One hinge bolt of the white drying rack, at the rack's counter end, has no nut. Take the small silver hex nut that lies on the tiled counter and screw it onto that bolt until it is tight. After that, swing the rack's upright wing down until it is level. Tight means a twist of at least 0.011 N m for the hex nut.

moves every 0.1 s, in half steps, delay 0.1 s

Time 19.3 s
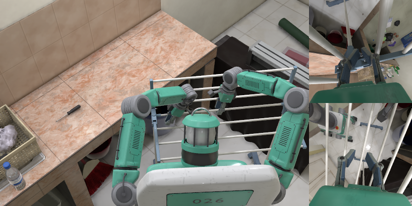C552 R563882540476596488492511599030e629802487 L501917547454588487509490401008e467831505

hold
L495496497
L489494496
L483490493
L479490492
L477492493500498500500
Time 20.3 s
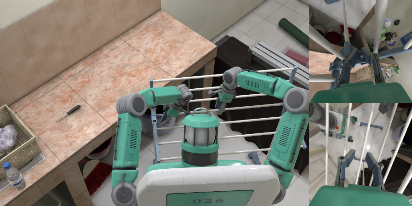C552 R563882540476596488492511599030e629802487 L495915546454588486509489401008e462828504

hold
L498498498
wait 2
L496498497
L495500497
L492500498
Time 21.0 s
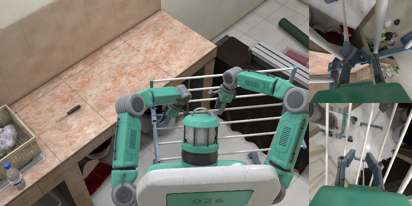C552 R563882540476596488492511599030e629802487 L494916546454588486509489401008e461828504

hold
L495498497
hold
L495500497
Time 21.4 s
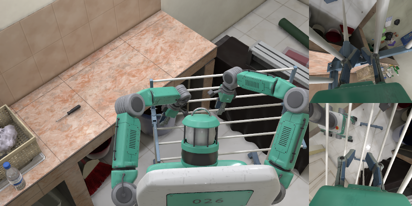C552 R563882540476596488492511599030e629802487 L493916546454588486509489401008e461828504

L495500497
L493500496
hold
hold
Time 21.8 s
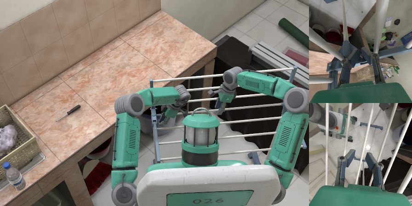C552 R563882540476596488492511599030e629802487 L493916546454588486509490401008e460828504

hold
L496500497
L498498498
L502498498
L506498499
L506498499
L506498499
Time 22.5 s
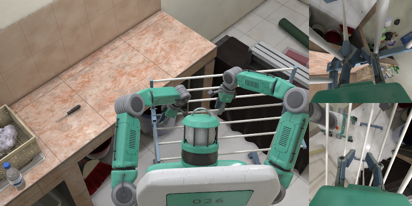C552 R562882540477596488492511599030e629802487 L493916546454588486509489401008e461828504

hold
hold
hold
hold
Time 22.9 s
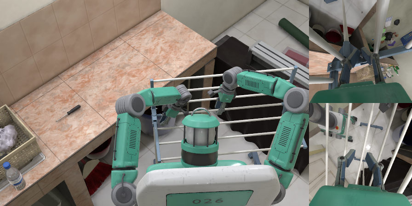C552 R563882540477596488492511599030e629802487 L494916546454588486510489401008e461828505

hold
hold
hold
L500498498500500500508
L498498498
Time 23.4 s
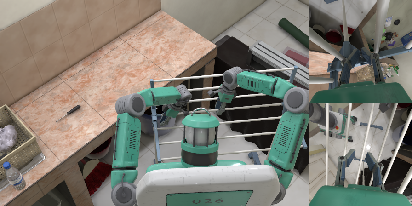C552 R563882540477596488492511599030e629802487 L494916546454588486509489401008e462828505

hold
hold
hold
hold
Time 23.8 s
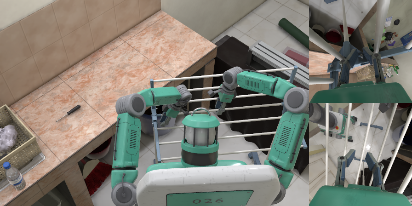C552 R563882540476596488492511599030e629802487 L494916546454588486510489401016e462828505

L498492498
L498482498
L500466498502500498500
L501450496505496497500
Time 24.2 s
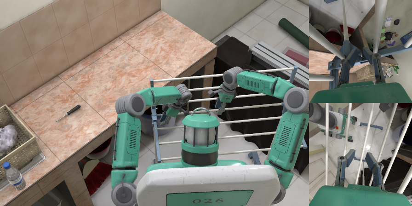C552 R563882540476596488492511599030e629802487 L494914546454588486509489401016e461828504

L495446495511490494500
L489454494520480490500
L484466491529470485500
L478476489536462483500
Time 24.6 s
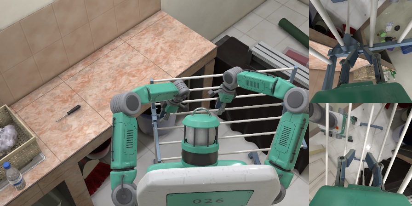C552 R563882540476596488492511599030e629802487 L493905545460591492519500402016e457820501

L474484489538460481500
L476486489537458477500e452454462
L476488489536458474500
L478488489536458472500
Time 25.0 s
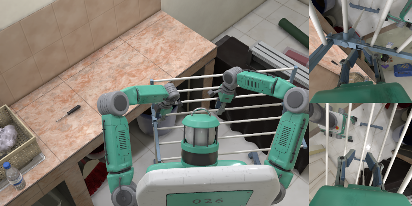C552 R563882540476596488492511599030e629802487 L489902543475596508548520415016e446809493

L476490487536458472500
L476490487534458470500
L476490487531460467500
L476490489529460465500
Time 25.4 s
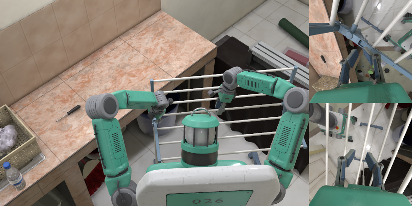C552 R563882540476596488492511599030e629802487 L484900541490596527576525440016e437800483

L476490489528460463500
L476490489528462461500
L476490489527464458500
L476494487523466456500e448502473
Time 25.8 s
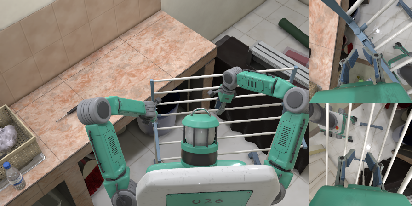C552 R562882540477596488492511599030e629802487 L479899540505589546594511467016e432793472

R494500499 L476500487519470453500e387548492
R482502500 L475506491518472451500e345592502
R463506503 L474510497516474448500
R446512504 L474512497514478448500
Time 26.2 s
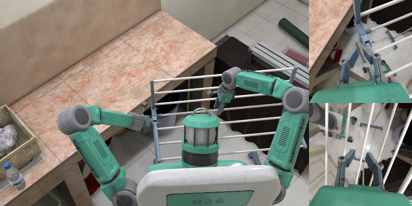C552 R560883540476596488492511599030e628803487 L474900537522577560597481488016e411801468

R432518505500498500500 L474514497511482445500
R419520506e436518536 L474516497507486442500
R413522507e430522537 L476516497503490442500
R413524507e426526534 L482518498499494443500
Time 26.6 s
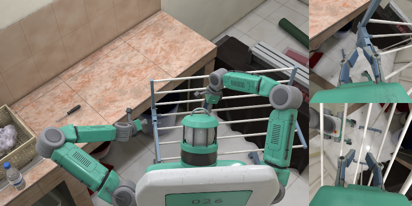C552 R545887542477596487491511599030e617804493 L469903537542560568583445498016e383831463

R413524507502500500488e425528530 L485518501495498442500
R415524508 L489518504493504444500
R417522506 L493520507488508445500
R419522506 L498522508484512448500
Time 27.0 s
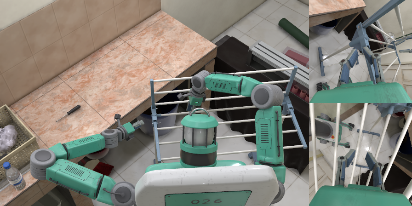C552 R526893544477597488491511599030e602809499 L466908538563541566554416501016e371855452

R419522508 L500522510479516449500
R417524508500498500500e423548519 L502520511477520453500
R418528504e425554518 L506518511472522454500
R422536501 L510516510470524457500
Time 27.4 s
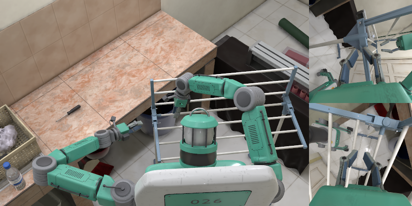C552 R508898546478597487490511599018e586816502 L465913541582525552522403512016e370867451

R433540499 L513514509467528461500
R444540497 L517508505466532465500
R458536496 L522504504463532470500
R474526495 L524500503464532475500e546488578
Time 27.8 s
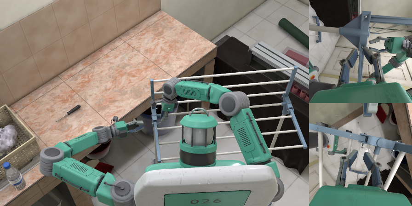C552 R494907546478597487490511599018e572826504 L467917543595510529499406534016e376868463

R487512495502500502500 L522496500469528480500e545486570
R496502497 L518494502478520488500e537490552
L513496498487512493500e526496536
hold
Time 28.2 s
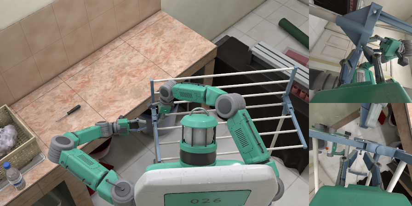C552 R491910546477597487490510599018e568829504 L471917544599501511495415553016e384866476

hold
L500494498
L500496498500500500500
hold
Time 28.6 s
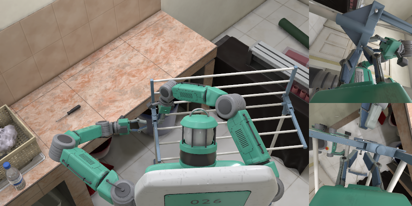C552 R491910546477597488490510599018e568830504 L471917543600501510495416554016e385865478

L502496498
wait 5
R507496497 L504496499
hold
hold
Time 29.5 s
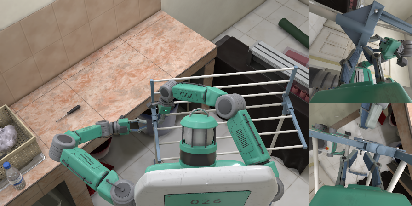C552 R491910546477597487490510599018e569830504 L471917544600501509495416554016e385865478

hold
R505500497
R505504497
R509508498
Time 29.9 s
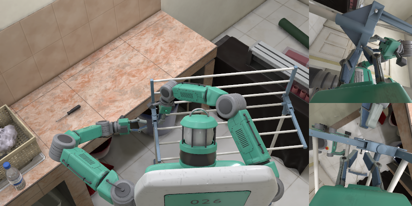C552 R492911546477597487490510599018e569829504 L471917544600501509495416554016e385865478

R509512498
R511514498500502500500
R509514498
R509510498
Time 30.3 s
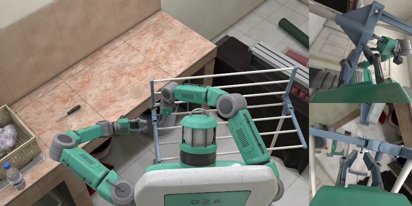C552 R493914546477597488491511599018e570830504 L471917544600501509495416554016e385865478

R507506497500500500488 L505496497500500500497
hold
L508496500e508498510
R500496498 L510496500e511494514
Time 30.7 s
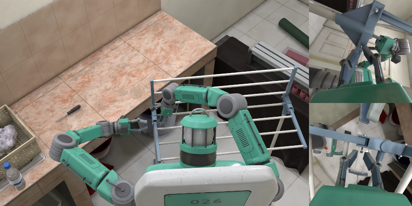C552 R494915546477597487491511599014e570831505 L472917543600501509495416554016e385865478

R496496497 L515496499e513494517
R495498497e490512500 L516498499500500500500e513496515
R493496496e491520502 L516496499e513496517
R495496497 L516496499e515496517
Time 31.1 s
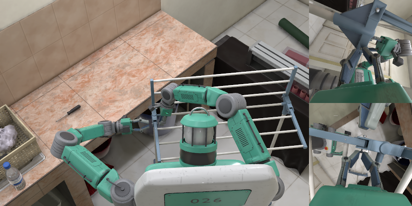C552 R493915546477597488491511599007e569830505 L474917544600500509495416554013e387864480

R496498497 L516496499e513496515
R496496497 L514494501500500498500e512498513
L508496500
hold
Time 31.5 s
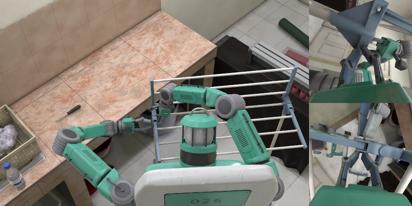C552 R491915546477597487491511599007e568832505 L477916544600499509494416554013e389862483

L502496498
hold
hold
hold
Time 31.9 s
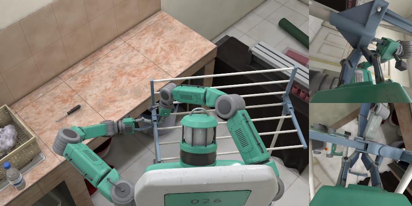C552 R491915546477597487491511599007e568832505 L477916544600499509494416554013e390862483

hold
hold
L502496498500498502500
L502496498500498502494
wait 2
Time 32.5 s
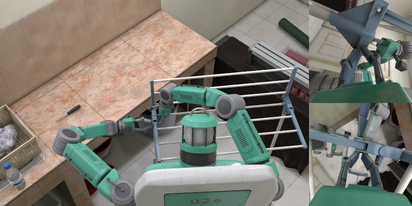C552 R491915546477597487491511599007e568832505 L477916544599500510494416554013e389862483

hold
hold
hold
L501496496504500501500
L501496496528500503500
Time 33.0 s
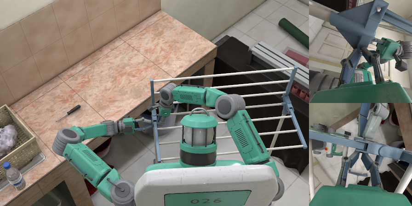C552 R491915546477597487491511599007e568832505 L477916544599500510494416554009e389862483

L502496498556500505500
L502498498584500508500
L502496498604500510500
L501496496612500512500e489534486
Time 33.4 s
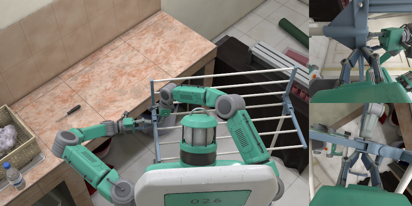C552 R491915546477597487491511599007e568832505 L477916544599500510499401511009e388864481

L503496496614500512500
L502498498614500510500
L502496498614500510500
L500496498614500510500e493538484
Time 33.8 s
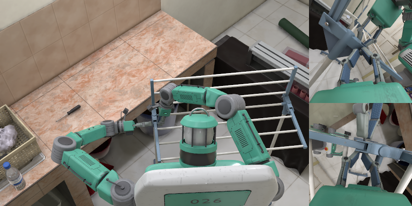C552 R491915546477597488491511599007e568832505 L478916544600499510507432427008e385872478

L500496498614500512500
L500498498612500512500
L502498498612500510500
L502496498614500510500
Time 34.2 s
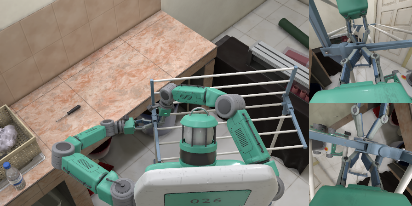C552 R491915546477597488491511599007e568832505 L478916544600500509509497400008e384877475

L500496498614500510500e498536487
L500496498614500510500
L501498496614500510500
L502496498614500510500
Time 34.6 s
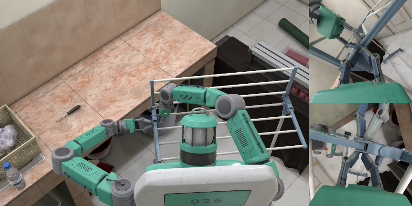C552 R491915546477597488491511599007e568832505 L478916544600499509507572430008e383883472

L502496498614500510500
L502496498614500510500
L501496496614498512500e502534488
L501496496614498512500
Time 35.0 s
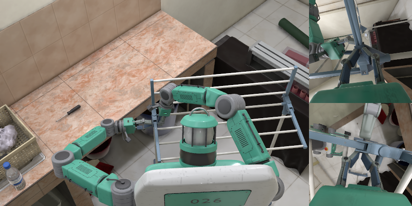C552 R491915546477597488491511599007e568832505 L478916544600500509500600506008e384888470

L500496498614500510500
L502496498614502510500
L502498498614500510500
L500496498612500510500e509536487
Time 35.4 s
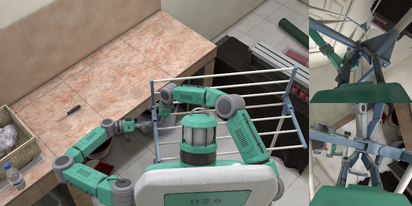C552 R491915546477597488491511599007e568832505 L478916544600500509493563577008e384894468

L500496498614500510500
L500496498614500510500
L502496498614500510500
L502496498614498510500
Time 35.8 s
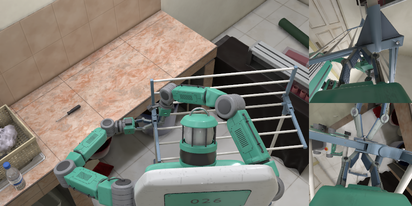C552 R491915546477597488491511599007e568832505 L478916544600500509491486599008e385900465

L501496496610498510500e513538488
L501496496596500509500
L500496498574500508505
L502496498542500504500
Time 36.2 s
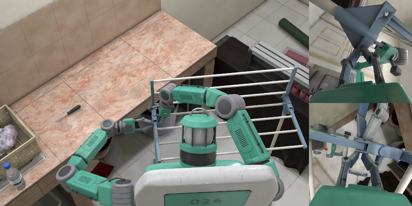C552 R491915546477597488491511599007e568832505 L478916544600500510494423563008e387907463

L500498498516500501500
L500498498
hold
hold
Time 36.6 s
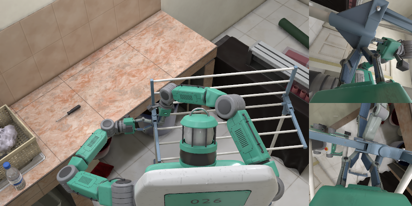C552 R491915546477597488491511599007e568832505 L478917544600500510495415553013e388908462

L502496498494500499500
L502496498472500499500
L502496498446500495500
L503494496418500492500e494480509
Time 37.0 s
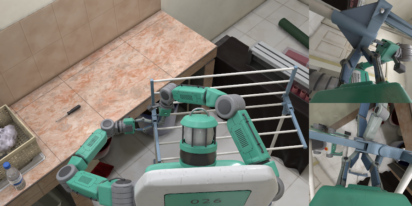C552 R491915546477597487491511599007e568832505 L478916544600500510494423564013e388907463

L503496496396500490500
L502496498388500490500
L500496498388500490500
L502496498386500490500e495476513
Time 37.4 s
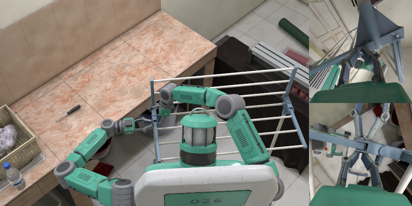C552 R491915546477597487491511599007e568832505 L478916544600500510490497599013e385900465

L502496498386500490500
L502498498386500490500
L500496498386500490500
L502496498386500490500
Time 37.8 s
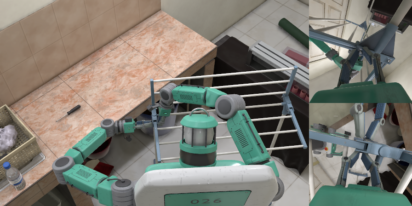C552 R491915546477597487491511599007e568832505 L478916544600500509493565576013e384895467

L502496498388500490500e502480513
L502498498388500488500
L501498496386500488500
L503496496386500490500
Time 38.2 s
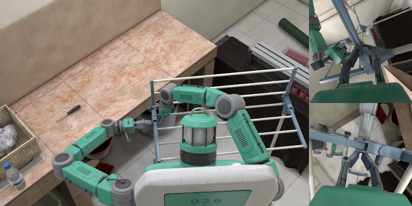C552 R491915546477597487491511599007e568832505 L478917544600500509501600494013e383888470

L502496498388502490500
L502496498388500490500e503478515
L502496498386500490500
L503496496386500490500
